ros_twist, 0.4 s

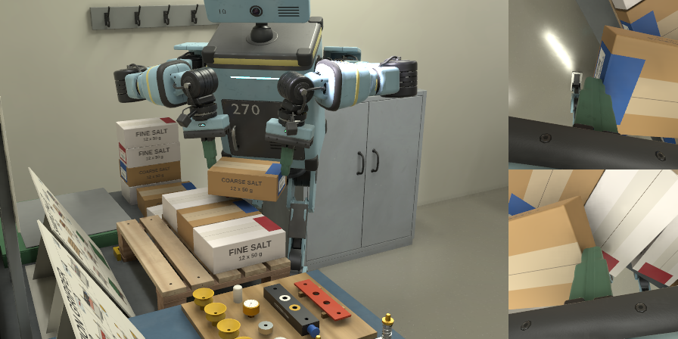R 543 -17 1011, 1 12 -99, -4 -99 -12, 0. L 543 175 1008, -1 -11 -99, -3 -99 11, 0. Base. Camera 1860 461 1453, -92 -25 -31, -26 96 -1

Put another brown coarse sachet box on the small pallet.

right_twist: {linear: {x: 0.037, y: 0.172, z: -0.008}, angular: {x: -0.01, y: 0.01, z: -0.56}}
right_gripper: {position: 0.000}
left_twist: {linear: {x: 0.139, y: 0.160, z: -0.008}, angular: {x: 0.00, y: -0.01, z: -0.56}}
left_gripper: {position: 0.000}
cmd_vel: {linear: {x: 0.000, y: 0.000}, angular: {z: 0.000}}
